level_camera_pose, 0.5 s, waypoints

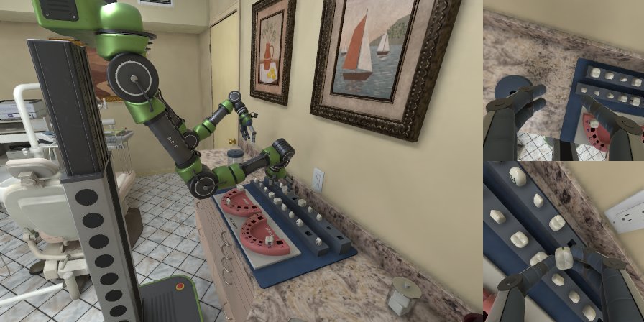R 208 512 937, 46 84 29, 88 -39 -26, 19, tips 0 -18 144, 12 18 147, -12 18 147. L 55 367 1259, 24 97 10, 50 -4 -87, 52, tips 0 35 145, 12 -34 147, -12 -34 147. Base. Camera 634, 0 37 93, 100 -1 0
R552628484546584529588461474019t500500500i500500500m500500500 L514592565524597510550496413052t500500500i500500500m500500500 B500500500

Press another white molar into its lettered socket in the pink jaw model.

R541627481552574543560433543004t500524488i500480491m500479491 L514592565523597509549496413052t500501500i500500499m500500499 B500499500
